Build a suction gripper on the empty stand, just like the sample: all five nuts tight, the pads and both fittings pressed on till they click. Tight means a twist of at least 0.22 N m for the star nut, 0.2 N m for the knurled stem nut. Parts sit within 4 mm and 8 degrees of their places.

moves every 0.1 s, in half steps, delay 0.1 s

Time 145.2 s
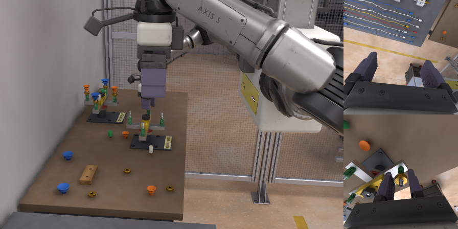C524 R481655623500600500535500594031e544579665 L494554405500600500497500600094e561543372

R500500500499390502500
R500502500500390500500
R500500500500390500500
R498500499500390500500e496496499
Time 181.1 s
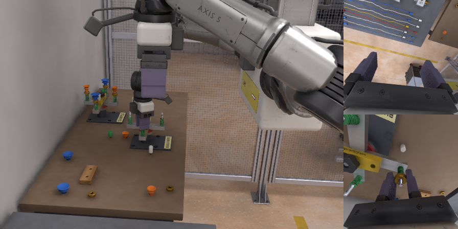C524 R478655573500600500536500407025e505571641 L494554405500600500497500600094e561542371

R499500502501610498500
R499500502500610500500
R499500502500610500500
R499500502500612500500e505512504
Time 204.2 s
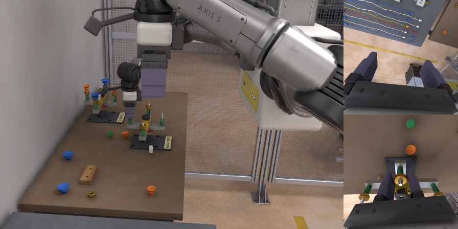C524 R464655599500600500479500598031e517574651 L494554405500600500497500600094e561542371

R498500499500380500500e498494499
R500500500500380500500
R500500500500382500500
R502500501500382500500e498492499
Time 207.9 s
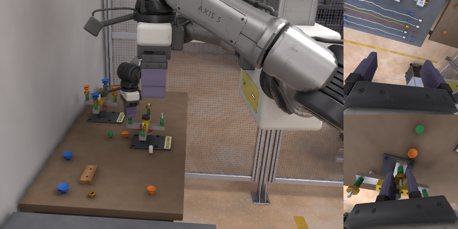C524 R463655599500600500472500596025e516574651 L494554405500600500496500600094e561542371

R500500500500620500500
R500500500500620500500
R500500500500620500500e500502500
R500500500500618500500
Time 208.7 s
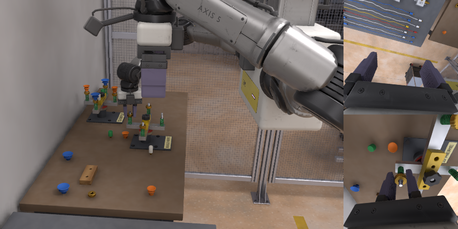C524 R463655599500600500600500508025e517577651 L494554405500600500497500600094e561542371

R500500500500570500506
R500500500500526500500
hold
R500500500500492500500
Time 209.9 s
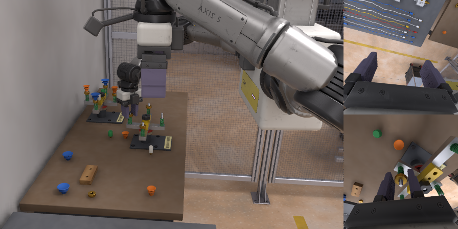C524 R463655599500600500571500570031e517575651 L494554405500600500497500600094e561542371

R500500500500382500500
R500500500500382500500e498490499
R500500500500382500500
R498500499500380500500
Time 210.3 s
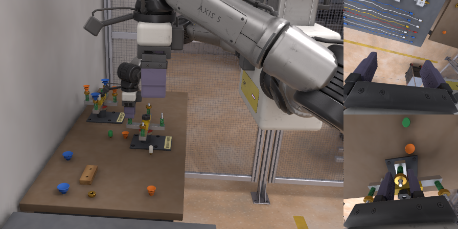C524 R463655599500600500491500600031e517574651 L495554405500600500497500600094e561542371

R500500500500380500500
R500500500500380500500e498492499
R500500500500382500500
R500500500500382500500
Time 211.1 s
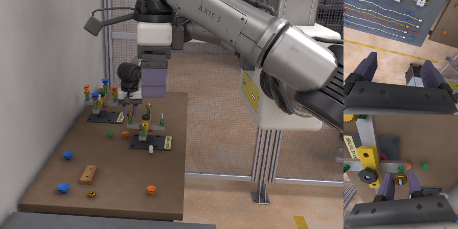C524 R463655599500600500404500471031e516573650 L494554405500600500497500600094e561542371

R500500500500382500500e496494499
R499500502500382500500
R497498501500382500500
R502500501500382500500e496496499
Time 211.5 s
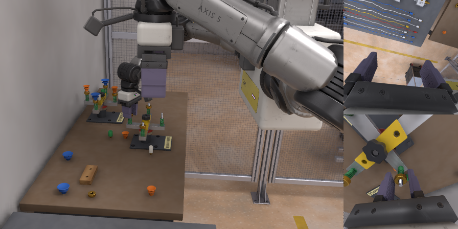C524 R463655599500600500462499407031e516572650 L494554405500600500497500600094e561542371

R503500499500380500500
R500500500502388501469
R500502500502430501500
R500500500500474500500
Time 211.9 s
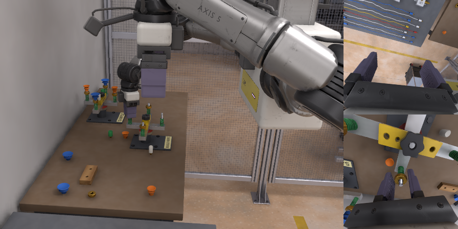C524 R463655599500600500546500411031e515571650 L494554405500600500497500600094e561542371

hold
hold
R500500500
hold
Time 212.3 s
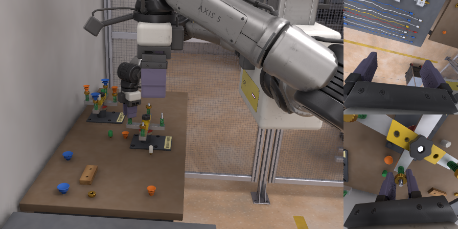C524 R463655599500600500556500417025e515571650 L494554405500600500497500600094e561542371

hold
R500500500500548500500e497496497 Le499500502
R500500500500598500500
R500500500500618500500
R500500500500618500500e499504502
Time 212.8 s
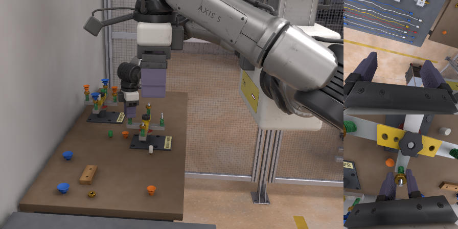C524 R463655599500600500523500403025e515571650 L494554405500600500497500600094e561542372

R500500500500620500500
R500500500500620500500
R500500500500618500500e498502499
R500500500500618500500
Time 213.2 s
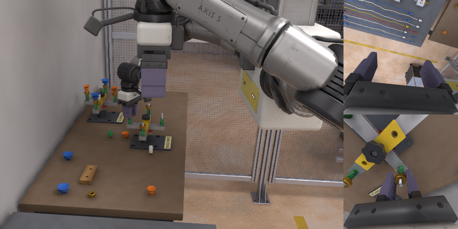C524 R463655599500600500439500421025e516572650 L494554405500600500497500600094e561542371

R500500500500620500500
R500500500498620499500e500504500
R500500500498618499500
R500500500500618500500
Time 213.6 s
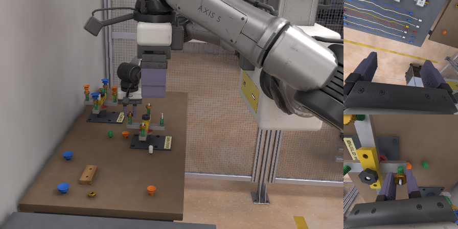C524 R463655599500600500400500496025e516573650 L494554405500600500497500600094e561542372

R500500500500620500500e500502500
R500500500500618500500
R500500500500618500500
R500500500500620500500
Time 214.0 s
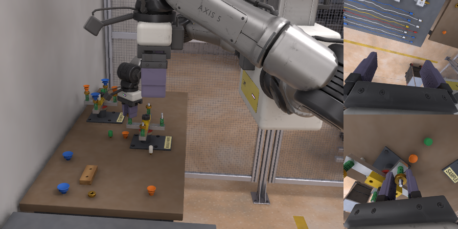C524 R463655599500600500433500575025e516573651 L494554405500600500497500600094e561542371

R500500500500620500500e500502500
R500500500500618500500
R500500500500618500500
R500500500500620500500e500502500
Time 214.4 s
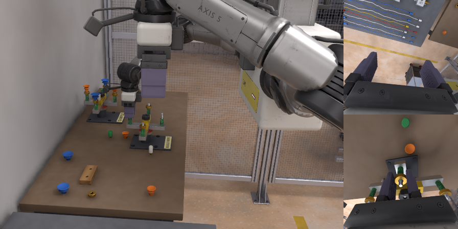C524 R463655599500600500515500599025e517575651 L494554405500600500497500600094e561542371

R500500500500620500500
R500500500498620499500
R500500500498618499500
R500500500500618500500e500502500
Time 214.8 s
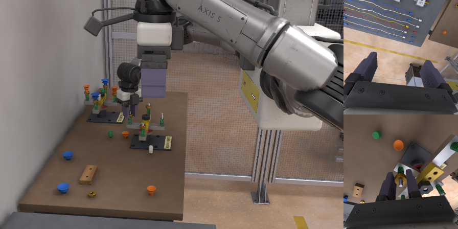C524 R463655599500600500586500550025e517576651 L494554405500600500497500600094e561542372

R500500500500618500500
R500500500500612500510
R500500500500570500506
R500500500500526500500
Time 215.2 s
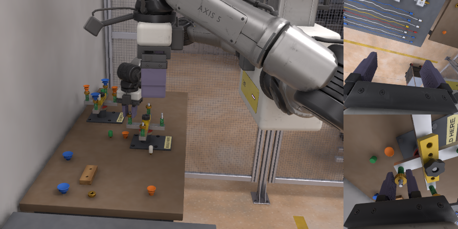C524 R463655599500600500594500467025e518577651 L494554405500600500497500600094e561542372

hold
R500500500500492500500
R500500500500454500500e498490499
R500500500500414500500
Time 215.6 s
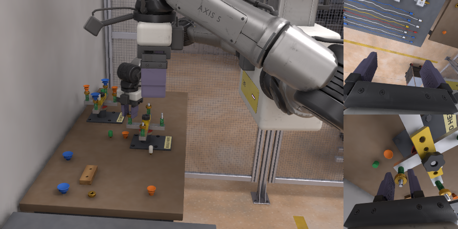C524 R463655599500600500591500458031e518577651 L494554405500600500497500600094e561542372

R498500499500394500500
R500502500500390500500
R500500500500390500500e498492499
R500500500500392500500
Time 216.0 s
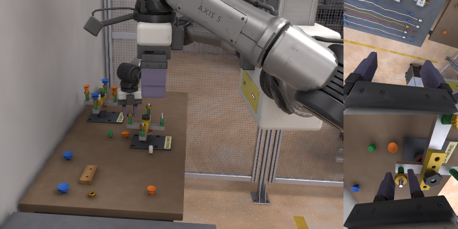C524 R463656599500600500596500528031e517576651 L494554405500600500497500600094e561542371

R500498500500390500500
R502500501500390500500
R500500500500392500500e498492499
R500500500500392500500
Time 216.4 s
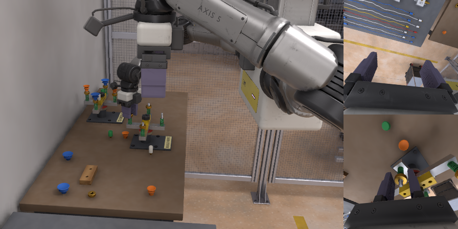C524 R463655599500600500545500589031e517576651 L494554405500600500497500600094e561542371

R498498499500390500500
R502500501500390500500e498492499
R500502500500390500500
R498500499500390500500
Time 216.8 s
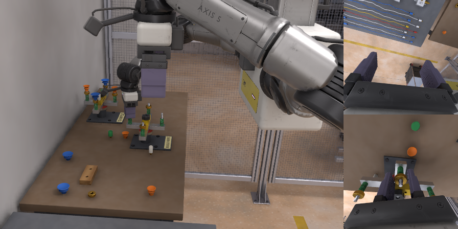C524 R463656599500600500467500594031e516574651 L494554405500600500497500600094e561542372

R500500500500392500500
R502500501500390500500e500496500
R502500501500390500500
R498500499500398500469
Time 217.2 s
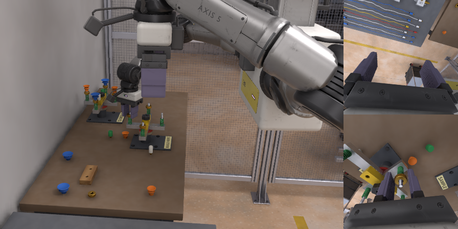C524 R463656599500600500408500540031e516574650 L494554405500600500497500600094e561542372

R500500500500436500500e498494499
R500500500
hold
R500500500500500500500
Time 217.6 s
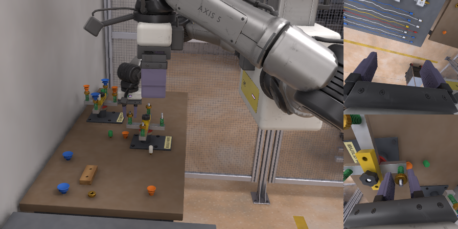C524 R463655599500600500400500492027e516573650 L494554405500600500497500600094e561542372

hold
R500500500500508500500
R500500500498546499500
R500500500498588499500
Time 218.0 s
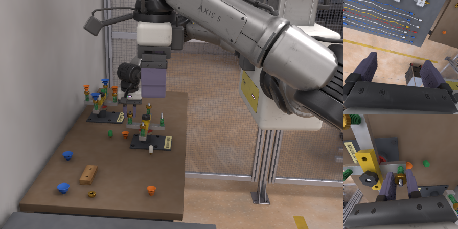C524 R463656599500600500400500494025e516573650 L494554405500600500497500600094e561542372

R500500500500610500500e500502500
R500500500500612500500
R500500500500612500500
R500500500500614500500
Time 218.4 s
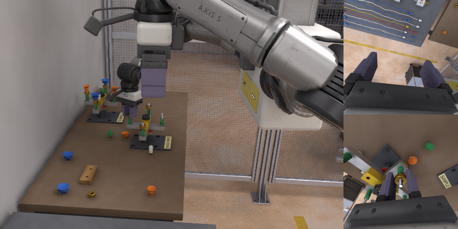C524 R463656599500600500422500562025e516573650 L494554405500600500497500600094e561542371

R500500500500614500500e500502500
R500500500500612500500
R500500500500612500500
R500500500500612500500e500502500
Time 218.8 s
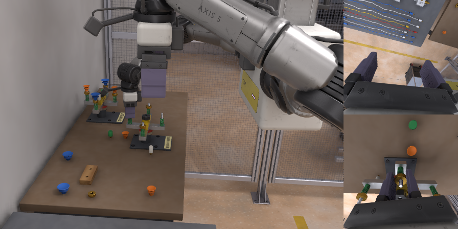C524 R463656599500600500495500600025e517575651 L494554405500600500497500600094e561542371

R500500500500612500500
R500500500498614499500
R500500500498614499500e500500500
R500500500500608500500
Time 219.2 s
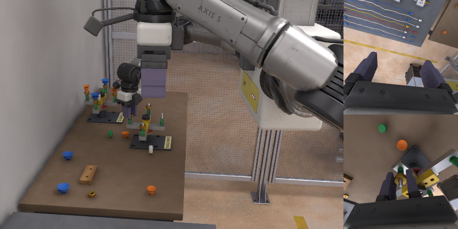C524 R463656599500600500571500571025e517576651 L494554405500600500497500600094e561542372

R500500500500584500500
R500500500500558500500
R500500500500540500500
R500500500500528500500
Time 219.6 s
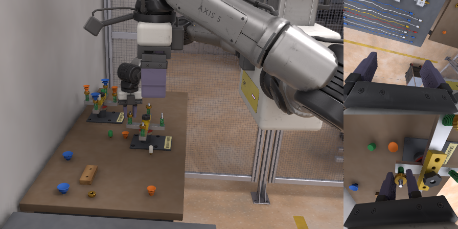C524 R463656599500600500599500517025e517576651 L494554405500600500497500600094e561542372

R500500500500514500500
R500500500500506500500
hold
hold
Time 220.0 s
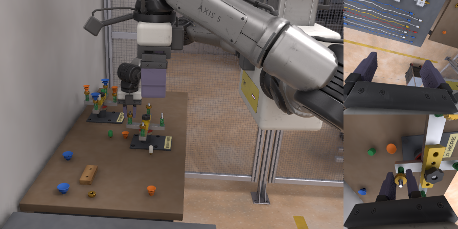C524 R463656599500600500600500504025e517576651 L494554405500600500497500600094e561542372

R500500500500512500500
R500500500500522500500
R500500500500518500500
hold
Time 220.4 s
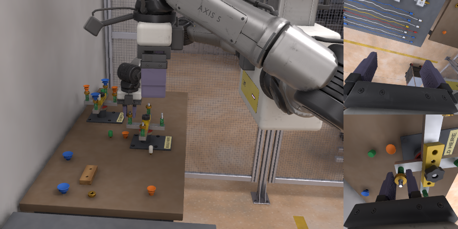C524 R463656599500600500600500496025e517577651 L494554405500600500497500600094e561542372

hold
R500500500500512500500
R500500500500520500500
R500500500500516500500
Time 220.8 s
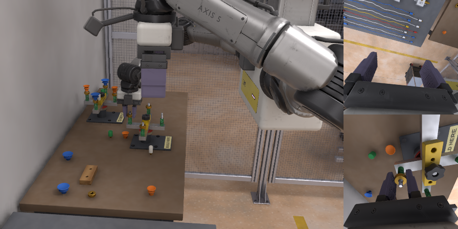C524 R463656599500600500600500490024e517577651 L494554405500600500497500600094e561542372

hold
R500500500500504500500
hold
hold
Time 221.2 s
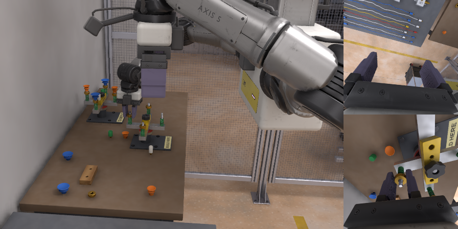C524 R463656599500600500599500483024e517577651 L494554405500600500497500600094e561542372

R500500500500512500500
R500500500500522500500
R500500500500518500500
hold
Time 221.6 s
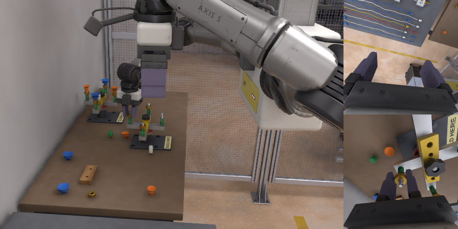C524 R463656599500600500597500475025e517577651 L494554405500600500497500600094e561542372

hold
R499500502500504500510
R499500502500504500507
hold
hold
